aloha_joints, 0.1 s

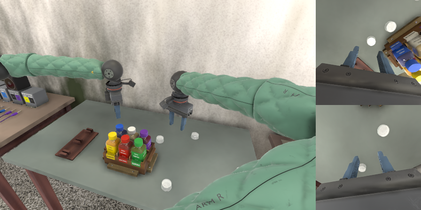R joints -46 126 44 108 112 -76 65, 733 -368 106, 0 1 -100, 41 91 0, 50. L joints 105 21 -94 101 -76 89 25, 711 -82 127, -1 0 -100, -80 -59 0, 50. Torso joints 459. Camera 135 -451 556, 83 24 -50, 29 -96 2
[1.837, 0.371, -1.640, 1.760, -1.326, 1.552, 0.444, 0.45, -0.799, 2.207, 0.776, 1.879, 1.949, -1.323, 1.137, 0.45, 0.459]

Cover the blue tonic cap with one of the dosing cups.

[1.826, 0.303, -1.680, 1.742, -1.339, 1.492, 0.885, 0.45, -0.856, 2.191, 0.781, 1.799, 1.919, -1.318, 0.879, 0.45, 0.459]
